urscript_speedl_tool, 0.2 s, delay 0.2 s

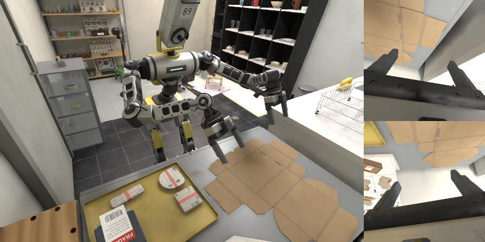R 195 461 473, 50 67 -54, 70 4 71, 110. L 486 487 738, 30 87 -40, 80 0 60, 110. Base. Camera 1451, 1 57 82, 100 -2 0

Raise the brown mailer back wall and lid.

speedl(in_tool([0.072, -0.020, -0.011, 0.07, 0.43, 0.19]), a=5) # right
rq_move(0) # right
speedl(in_tool([0.000, 0.000, 0.000, 0.00, 0.00, 0.00]), a=5) # left
rq_move(0) # left
set_base([0.000, 0.000, 0.00])
